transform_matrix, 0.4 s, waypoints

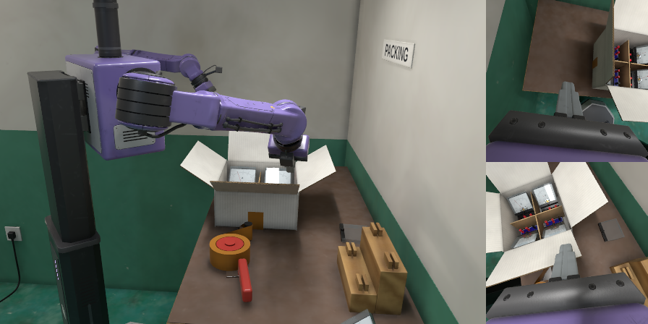R 382 -395 246, 49 45 -75, 67 -74 -1, 0. L 517 198 279, 41 -40 -82, -68 -74 2, 0. Base. Camera -287 -1157 601, 53 78 -32, 83 -56 1
right matrix: 0.561 0.668 0.489 0.382 0.493 -0.744 0.451 -0.395 0.665 -0.012 -0.747 0.246; gripper: 0.000
left matrix: 0.610 -0.676 0.414 0.517 -0.542 -0.737 -0.405 0.198 0.578 0.023 -0.816 0.279; gripper: 0.000
base: 0.000 0.000 0.000

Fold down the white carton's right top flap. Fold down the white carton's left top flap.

right matrix: 0.447 0.774 0.448 0.337 0.549 -0.633 0.546 -0.423 0.706 0.002 -0.708 0.183; gripper: 0.001
left matrix: 0.395 -0.872 0.288 0.522 -0.666 -0.488 -0.564 0.145 0.632 0.031 -0.774 0.279; gripper: 0.001
